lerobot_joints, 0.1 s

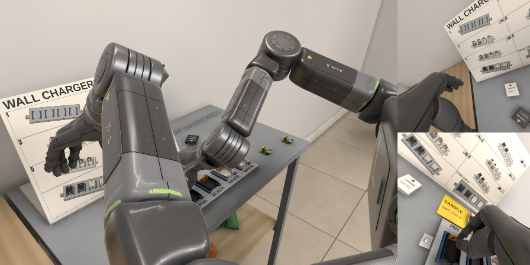R joints 117 1 -113 98 70 -92 121, 500 13 45, 8 -14 -99, 90 -42 14, 0, tips 15 39 125, 17 52 126, 6 44 67, -10 41 59, -22 41 54. L joints 115 50 -85 97 77 -82 48, 567 239 208, 0 0 -100, -100 0 0, 96, tips 15 12 123, 21 -106 124, 4 -106 125, -13 -107 122, -28 -104 102. Torso joints 208. Base. Camera 232 551 525, 35 -80 -48, -91 -42 3
{"right_j1.pos": 116.8, "right_j2.pos": 0.7, "right_j3.pos": -113.3, "right_j4.pos": 97.8, "right_j5.pos": 70.0, "right_j6.pos": -92.0, "right_j7.pos": 120.6, "right_grip.pos": 0, "right_thumb_x.pos": 14.7, "right_thumb_y.pos": 39.1, "right_thumb_z.pos": 124.7, "right_index_x.pos": 16.5, "right_index_y.pos": 51.7, "right_index_z.pos": 125.7, "right_middle_x.pos": 6.1, "right_middle_y.pos": 43.6, "right_middle_z.pos": 66.5, "right_ring_x.pos": -9.6, "right_ring_y.pos": 41.4, "right_ring_z.pos": 59.2, "right_little_x.pos": -21.8, "right_little_y.pos": 41.0, "right_little_z.pos": 53.7, "left_j1.pos": 115.4, "left_j2.pos": 50.0, "left_j3.pos": -85.4, "left_j4.pos": 97.4, "left_j5.pos": 76.6, "left_j6.pos": -81.9, "left_j7.pos": 47.9, "left_grip.pos": 100, "left_thumb_x.pos": 15.1, "left_thumb_y.pos": 12.0, "left_thumb_z.pos": 123.1, "left_index_x.pos": 21.1, "left_index_y.pos": -105.7, "left_index_z.pos": 124.2, "left_middle_x.pos": 4.0, "left_middle_y.pos": -106.2, "left_middle_z.pos": 125.3, "left_ring_x.pos": -12.5, "left_ring_y.pos": -106.9, "left_ring_z.pos": 121.5, "left_little_x.pos": -28.1, "left_little_y.pos": -104.4, "left_little_z.pos": 102.2, "t1.pos": 208.4, "forward.pos": 0.0, "left.pos": 0.0, "turn_left.pos": 0.0}

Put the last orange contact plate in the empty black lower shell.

{"right_j1.pos": 116.6, "right_j2.pos": 0.5, "right_j3.pos": -113.4, "right_j4.pos": 97.6, "right_j5.pos": 69.9, "right_j6.pos": -91.9, "right_j7.pos": 120.5, "right_grip.pos": 0, "right_thumb_x.pos": 15.0, "right_thumb_y.pos": 46.2, "right_thumb_z.pos": 122.4, "right_index_x.pos": 17.4, "right_index_y.pos": 45.5, "right_index_z.pos": 123.8, "right_middle_x.pos": 6.1, "right_middle_y.pos": 43.6, "right_middle_z.pos": 67.0, "right_ring_x.pos": -10.0, "right_ring_y.pos": 41.0, "right_ring_z.pos": 60.0, "right_little_x.pos": -21.3, "right_little_y.pos": 40.6, "right_little_z.pos": 54.1, "left_j1.pos": 115.4, "left_j2.pos": 50.0, "left_j3.pos": -85.4, "left_j4.pos": 97.4, "left_j5.pos": 76.6, "left_j6.pos": -81.9, "left_j7.pos": 47.9, "left_grip.pos": 100, "left_thumb_x.pos": 15.1, "left_thumb_y.pos": 12.0, "left_thumb_z.pos": 123.1, "left_index_x.pos": 21.1, "left_index_y.pos": -105.7, "left_index_z.pos": 124.2, "left_middle_x.pos": 4.0, "left_middle_y.pos": -106.2, "left_middle_z.pos": 125.3, "left_ring_x.pos": -12.5, "left_ring_y.pos": -106.9, "left_ring_z.pos": 121.6, "left_little_x.pos": -28.1, "left_little_y.pos": -104.4, "left_little_z.pos": 102.2, "t1.pos": 208.4, "forward.pos": 0.0, "left.pos": 0.0, "turn_left.pos": 0.0}
